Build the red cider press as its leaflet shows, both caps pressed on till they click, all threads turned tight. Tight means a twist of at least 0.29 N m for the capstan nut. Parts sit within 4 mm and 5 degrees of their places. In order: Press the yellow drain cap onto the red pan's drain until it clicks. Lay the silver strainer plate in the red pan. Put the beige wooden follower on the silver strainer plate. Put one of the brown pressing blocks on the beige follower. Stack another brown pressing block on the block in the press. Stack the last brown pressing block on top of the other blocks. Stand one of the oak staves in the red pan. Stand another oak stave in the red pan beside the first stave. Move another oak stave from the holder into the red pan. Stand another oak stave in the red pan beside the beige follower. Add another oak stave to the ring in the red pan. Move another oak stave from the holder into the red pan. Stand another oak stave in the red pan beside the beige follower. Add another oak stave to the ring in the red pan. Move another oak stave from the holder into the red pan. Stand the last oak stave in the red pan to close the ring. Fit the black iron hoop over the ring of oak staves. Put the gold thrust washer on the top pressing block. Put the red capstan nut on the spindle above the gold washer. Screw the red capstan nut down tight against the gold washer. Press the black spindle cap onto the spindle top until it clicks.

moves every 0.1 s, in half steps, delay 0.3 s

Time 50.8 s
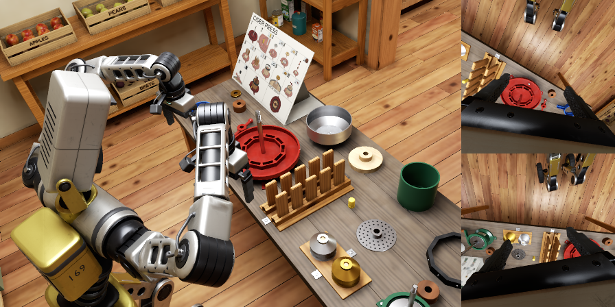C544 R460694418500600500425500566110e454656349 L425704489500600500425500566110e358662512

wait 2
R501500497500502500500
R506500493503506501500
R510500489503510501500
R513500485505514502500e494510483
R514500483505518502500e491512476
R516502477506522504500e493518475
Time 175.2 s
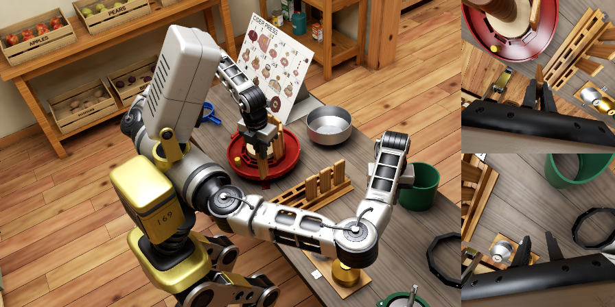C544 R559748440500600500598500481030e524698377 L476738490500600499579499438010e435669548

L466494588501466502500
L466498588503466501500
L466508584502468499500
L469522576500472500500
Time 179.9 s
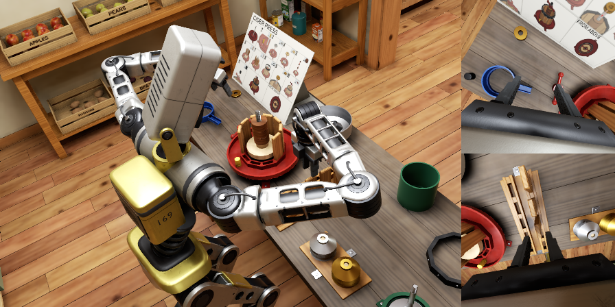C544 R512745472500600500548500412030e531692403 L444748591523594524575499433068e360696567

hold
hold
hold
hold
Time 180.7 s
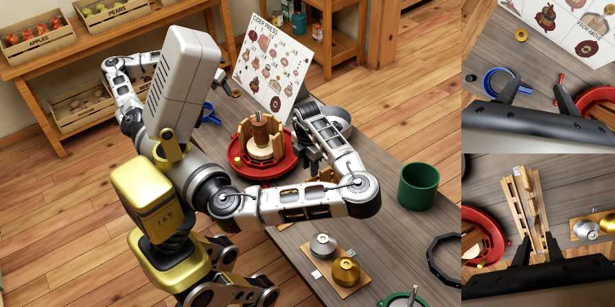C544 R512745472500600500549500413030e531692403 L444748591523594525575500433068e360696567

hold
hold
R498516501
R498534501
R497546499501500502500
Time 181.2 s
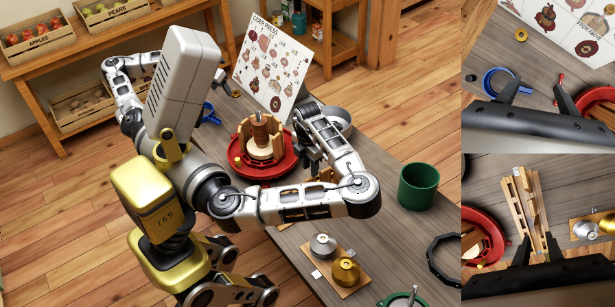C544 R512745472500600500549500413030e531692403 L444748591523594525575500433068e360696567

R499550498
R500544500
R500534500
R500520500
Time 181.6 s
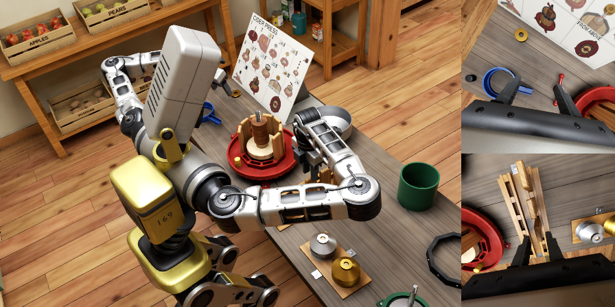C544 R512751472500600500549500413030e532695403 L444748591523594525575500433068e360696567

R500506500
hold
R500498500500500500470
hold
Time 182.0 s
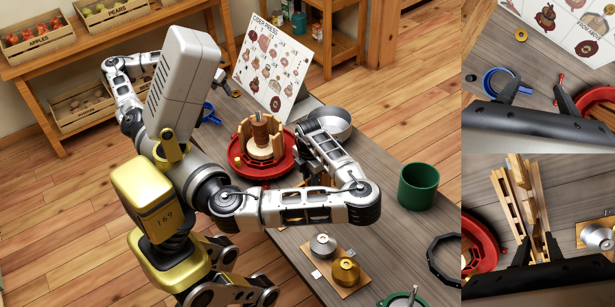C544 R512758472500600500549500413030e532699403 L444748591523594525575500433068e360696567

hold
hold
hold
hold
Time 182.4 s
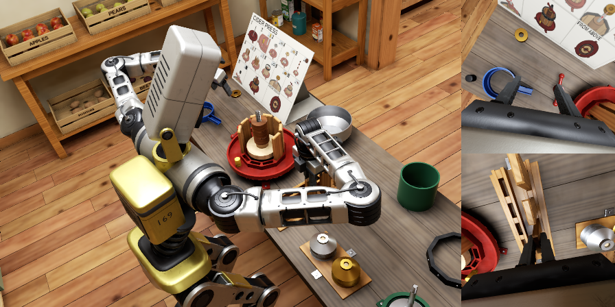C544 R512758472500600500549500413010e532699403 L444748591523594525575500433068e360696567

R500474500 L505514522
R498446501 L511530548
R493428508500494500500 L514546569e529494511
R487424515500486500500 L517552580e542494514
R476444524500478500500 L519554586e551500516
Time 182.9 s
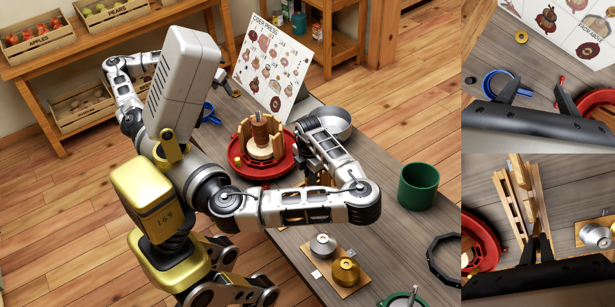C544 R512754472500600501548501413010e532698403 L445750595523594525575500433068e361696567

R464472532500468500500 L520556588e558506515
R460488538500464500500 L520556588e564514515
R460492538500464500500 L518554584e567518511
R460494538500464500500 L516544569
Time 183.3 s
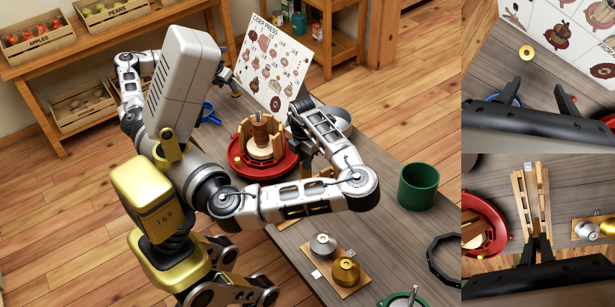C544 R508741476500600501560501420010e532691407 L449762612522594525575500433068e370695570

R460496538500466500500 L512530550
R459496536500466500500e490488551 L505516526
R461494535500464500500
R462494537501464502500
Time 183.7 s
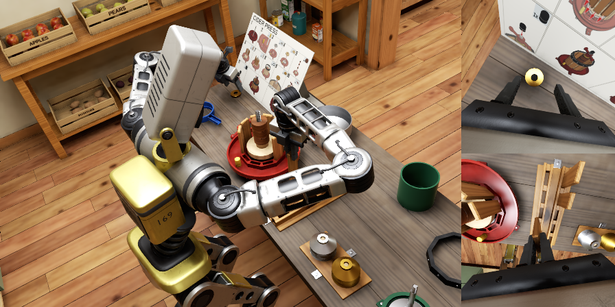C544 R499739485500600500580500439010e531689419 L453773629522594525575500433068e385699573

R460496538501464502500
R460496538502466499500 L501500502
R460494538502466499500
R461494535500464500500
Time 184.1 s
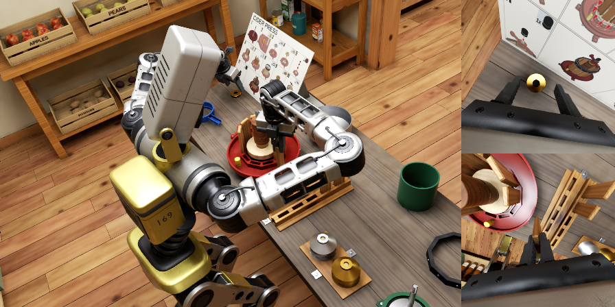C544 R490738493499600500593500463010e528687430 L453774631523594525575500433068e388700573

R461496535500464500500
R462496537500466500500
R460494538500466500500
R460494538501464502500
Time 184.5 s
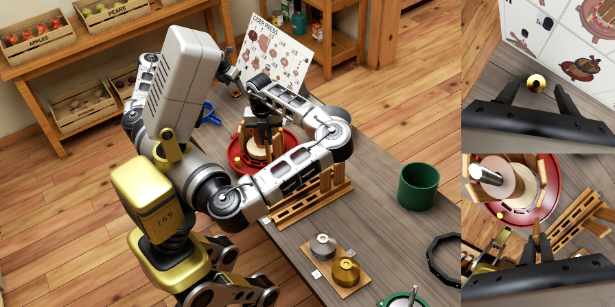C544 R481737501500600500600500490010e524687442 L453774631523594525575500433068e388700573

R462494537503464501500
R462496537502464499500
R460500538500464500500
R460510538500466500500
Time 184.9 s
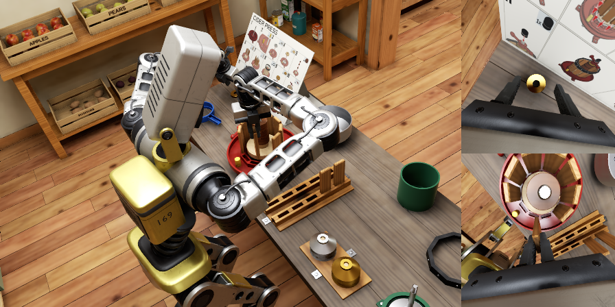C544 R472736510499600500598501517010e518687452 L453774631523594525575500433068e388700573

R465522534502468499500
R478536519502480499500
R492544506
R500528500
